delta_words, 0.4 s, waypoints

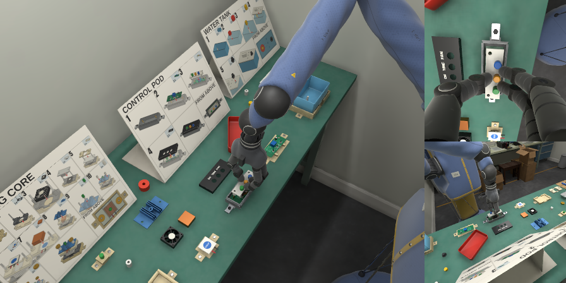R 110 1015 732, -1 100 0, 83 1 -56, 9, tips 0 -16 177, 15 15 178, -15 14 178. Camera 1888, 0 75 66, 100 0 0

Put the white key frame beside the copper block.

R left 30 up 14 near 26 tipaway 0 close 9t500511495i500493497m500493497
